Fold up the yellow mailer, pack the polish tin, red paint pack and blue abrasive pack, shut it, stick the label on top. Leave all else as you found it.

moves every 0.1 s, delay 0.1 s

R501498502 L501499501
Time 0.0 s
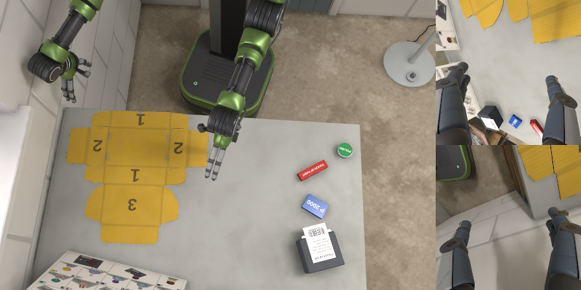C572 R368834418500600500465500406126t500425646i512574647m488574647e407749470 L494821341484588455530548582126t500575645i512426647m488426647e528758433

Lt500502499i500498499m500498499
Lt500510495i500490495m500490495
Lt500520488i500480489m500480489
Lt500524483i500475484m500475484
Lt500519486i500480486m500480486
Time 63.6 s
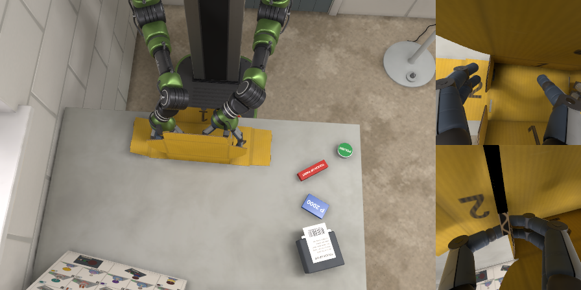C572 R450854365515590460597480491000t500494626i512507629m488508630e434801468 L497841360488585449401491508091t500555645i512447647m488448647e541802470

Rt500505499i500489492m500490494 L500492507505502511500t500488498i500512497m500512496
L500492507505502511500t500488494i500512492m500512492
L500493507505502511500t500488488i500513487m500513486
L500493507505502511500t500487486i500512487m500511487
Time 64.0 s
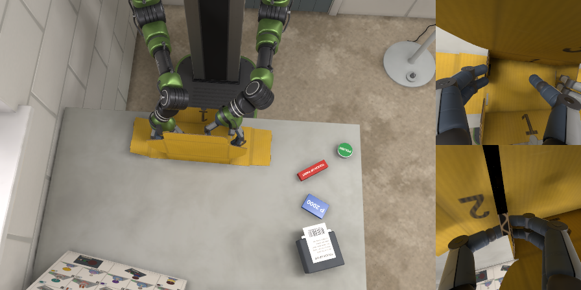C572 R450854365515590460597480491000t500494626i512507629m488508630e434801468 L496838362475585454403477510060t500540640i512463640m488463639e541802471

L500493507505502511500t500489489i500511491m500510491
L500493507506502511500t500489494i500510495m500510496
L500493507506502511500t500499498i500500498m500500498
L500493507505502511500t500489495i500507497m500508497
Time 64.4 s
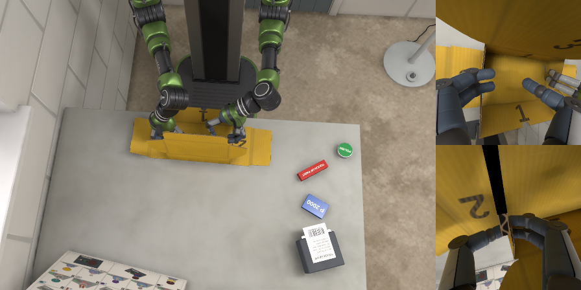C572 R450854365515590460597480491000t500494626i512507629m488508630e434801468 L496835365463584461407464510037t500528630i512474630m488474630e541802470

L500493507505502511500t500498499i500501500m500501500
L500493507505502511500t500489496i500508498m500508498
Rt500505500 L500493507505502511500t500500502i500501501m500501501
L500493507505502510500t500495499i500504499m500504499
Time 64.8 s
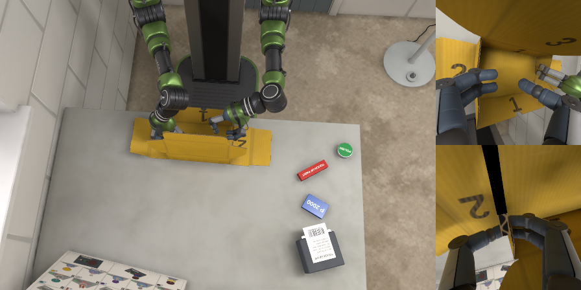C572 R450854365515590460597480491000t500494627i512507629m488508630e434801468 L496833367451581466413451509025t500521627i512478629m488479629e541802470

L500493508505502510500t500503503i500499502m500498502
L500493507505502511500i500499501
L500493507505502511500
L500493507505502511500
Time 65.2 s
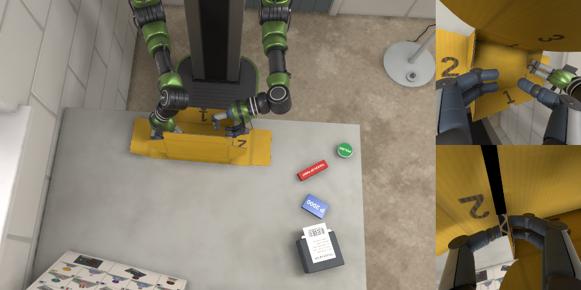C572 R450854365515590460597480491000t500493627i512507629m488508629e434801468 L496830369441576472420440508029t500523630i512477630m488477631e541802469

L499493508506502511500t500501500
L499493508506502511500
L499493507505502511500
L500493507505502511500
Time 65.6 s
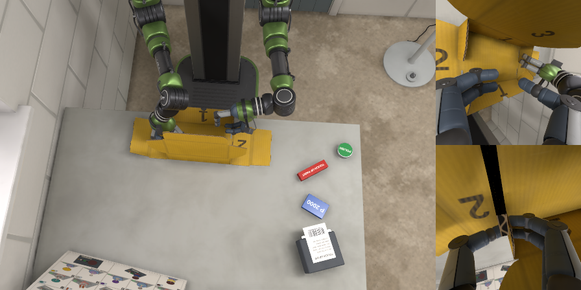C572 R450854365515590460597480491000t500493627i512507629m488508629e434801468 L496828372431569479429430506030t500524630i512477630m488477631e541802469

L500493507505502511500
L500493507505502511500
L499493507505502511500
L499493507505502511500
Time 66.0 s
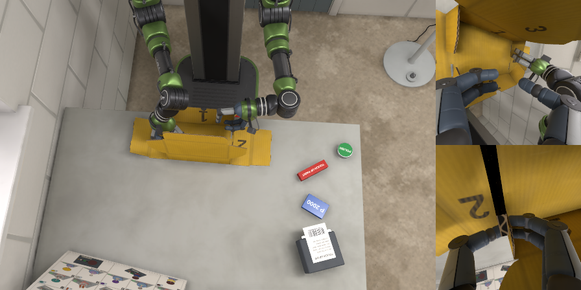C572 R450854365515590460597480491000t500493627i512507629m488508629e434801468 L496825374422560484439421503030t500524630i512477630m488477631e541802468

L499494508505502511500
L500494507505502510500
Rt500505500i500489491m500490495 L500496508505502510500
L499498507504502509500
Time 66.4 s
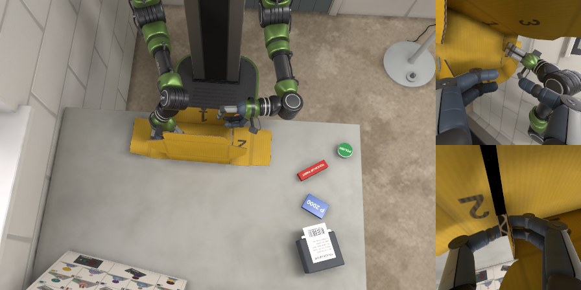C572 R450854365515590460597480491000t500493627i512507629m488508629e434801468 L495823377414551490449414499030t500524630i512477630m488477631e541802468

L499502507503502507500
L499505506502501505500
L499510506502501503500
L499513506
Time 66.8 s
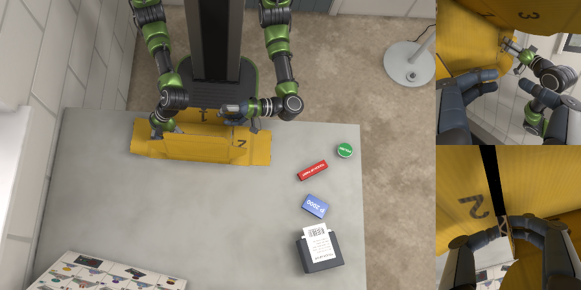C572 R450854365515590460597480491000t500493628i512507629m488508629e434801468 L495824379411545492456410497030t500524630i512477630m488477631e541802468

L499515503501500501500
L499515499
L498514490
L497512483
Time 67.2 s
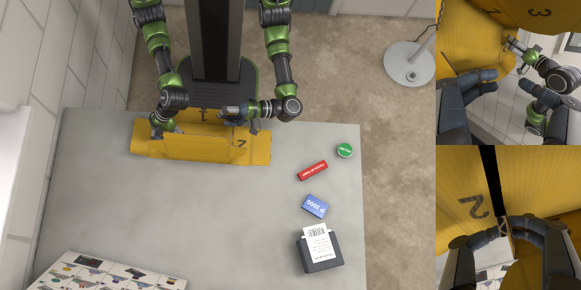C572 R450854365515590460597480491000t500493628i512507629m488508629e434801468 L495830379410543493457410496030t500524630i512477630m488477631e542802467

L497510479
L497509480
L497510482
L497510483
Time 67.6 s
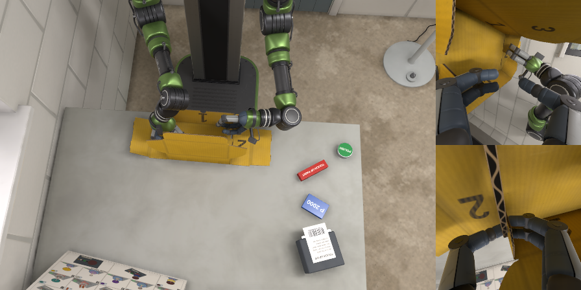C572 R450854365515590460597480491000t500493628i512507628m488508629e434801468 L494833372410544493456410496029t500524630i512477630m488479630e542801459

L497512483
L497513485m500497500
L498514490
L499513495
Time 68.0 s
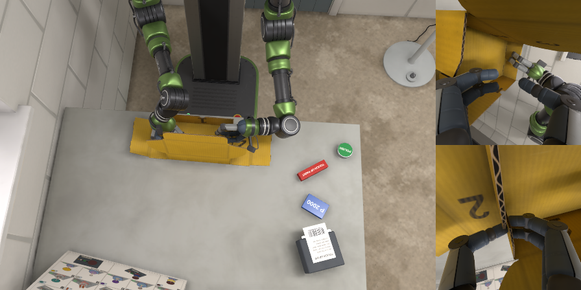C572 R450854365515590460597480491000t500493628i512507628m488508629e434801468 L494837366410544493456410496029t500524630i512477630m488479630e543800452

L499510499m500496501
Lm500494502
L498507501i500497501m500492503
L498507501i500496501m500490503
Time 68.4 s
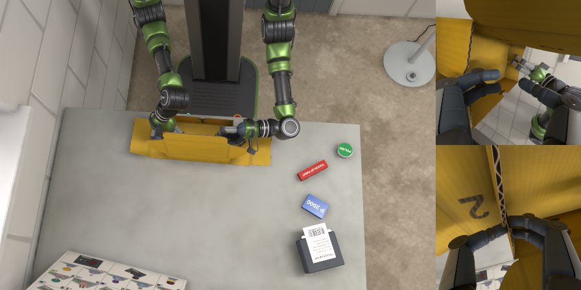C572 R450854365515590460597480491000t500493628i512507628m488508629e434801468 L494838365411546493455411496026t500524630i512480630m488482629e543800451

Lm500489503
Rt500507497i500488492m500489494 Li500495502m500488503
R500504501500500500500t500508496i500488491m500488494 Li500494502m500487503
R501501500t500506497i500491493m500491495 Lm500486503
Rt500502500i500497498m500497499 Li500494502m500486503
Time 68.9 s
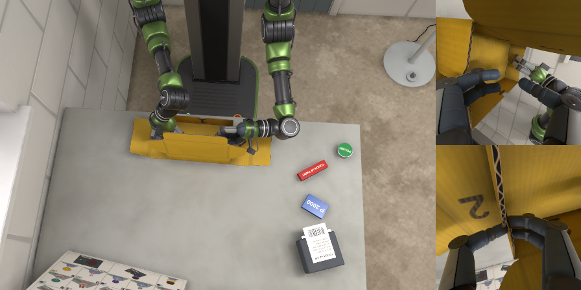C572 R450854365515590460597480491000t500493628i512507629m488507630e434801468 L494837365412546493454411496027t500524630i512479630m488481630e543800451

Rt500499500i500501500m500501500 Li500494502m500485504
Rt500498500i500502500m500502500 Li500494502
Rt500497500i500503500m500503500 Li500494501m500485503
R500501499t500496500i500504499m500504499 Li500494501
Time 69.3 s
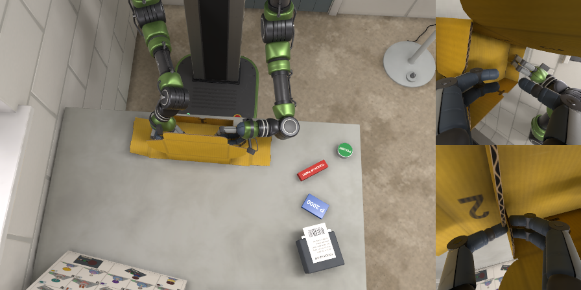C572 R450854365515590460597480491002t500490628i512509629m488510630e434801468 L493837365412547492454412496028t500524630i512478631m488479631e543800451

Rt500491500i500508500m500508500 Lm500485502
Ri500506501m500506500
Rt500495501i500505502m500504501
hold
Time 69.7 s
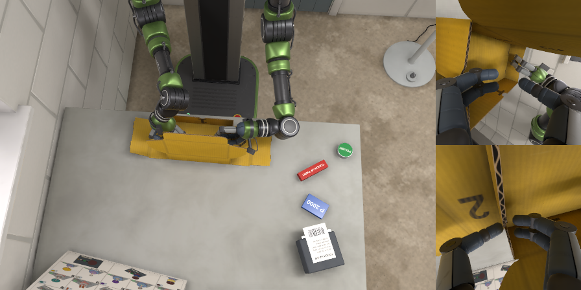C572 R450854365515590460597480491016t500482629i512516630m488516630e434801468 L493837365412547492454412495029t500524630i512477631m488478631e543800451

R500497500t500495501i500506501m500505501 Lm500485501
R498479501500499499500t500494500i500507500m500507500
R494461502501499497500m500506500
R480458507502496492500t500497500i500503500
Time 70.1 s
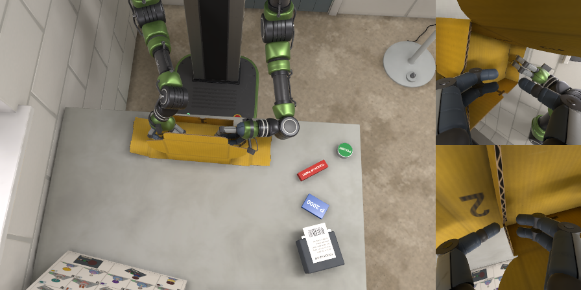C572 R449848365516590460597478491027t500477629i512522630m488522630e434801468 L493837365412547492453412495030t500524630i512477631m488478630e543800451

R465469512504493485500
R449487518506490479500 Li500496501
R439498521506489474500
R436504521506488473500
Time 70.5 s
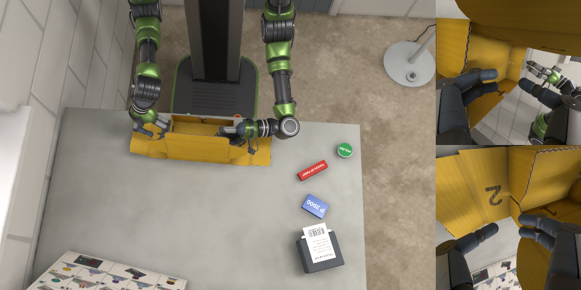C572 R435841370539586468591458499030t500476629i512523630m488523630e431802472 L493837365412547492453412495030t500524630i512477631m488478630e543800451

R438508521506489473500
R449514517505490478500
R461521513504492483500 Lm500486502
R478530508502495490500 Li500497501
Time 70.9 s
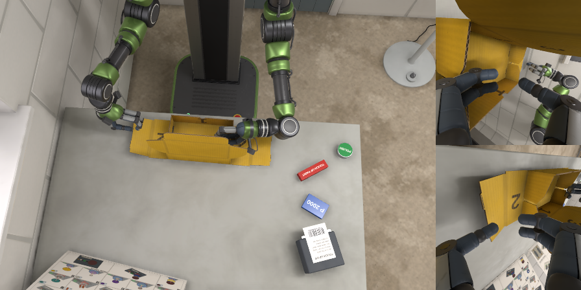C572 R417845377566573479575434506030t500476629i512523630m488523630e427801468 L493837365412547492453412495030t500524630i512477631m488477630e543800451

R492535504501498495500t500504500i500496500m500496500
R507530501t500505500i500495500m500495500
R516521499t500505500 Lm500486503
R521514498t500505500i500495500m500495500
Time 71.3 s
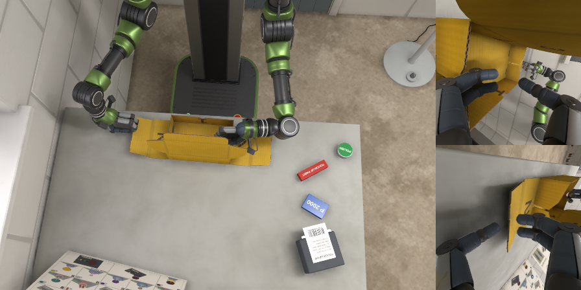C572 R416855378570569481571430507021t500480629i512519630m488519630e426801468 L493837365412547492453412495030t500524630i512477631m488477631e543800451

R521511498t500502499i500499500m500499500
R515507499t500506497i500495498m500495498
Rt500512493i500492496m500492496 Li500497501
Rt500515491i500489495m500489495
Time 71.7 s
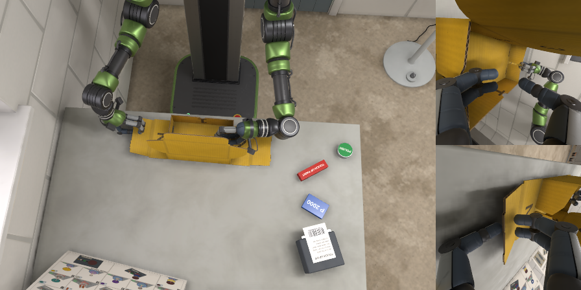C572 R421857378568571481573432507011t500486627i512514629m488514629e427801469 L493837365412547492453412496030t500524630i512477631m488477631e543800451

Rt500512493i500491496m500491496 Lm500487502
Rt500509496i500490496m500493498
hold
hold
